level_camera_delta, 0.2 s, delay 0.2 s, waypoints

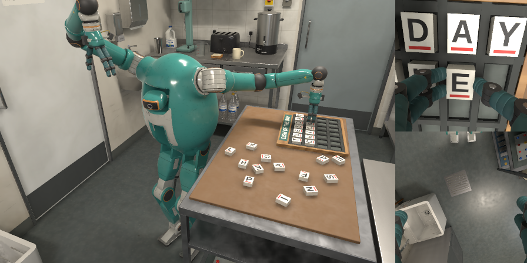R -393 292 1091, 0 100 0, 78 0 -62, 126, tips 0 -75 146, 12 74 147, -12 74 147. L 571 629 1309, -1 100 -2, 36 2 93, 27, tips 0 21 145, 12 -23 146, -12 -23 146. Base. Camera 679, -1 47 88, 100 2 0

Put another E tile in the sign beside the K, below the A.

R500500500500500500500 L500502500500500500486t500493498i500505499m500506498 B500499500
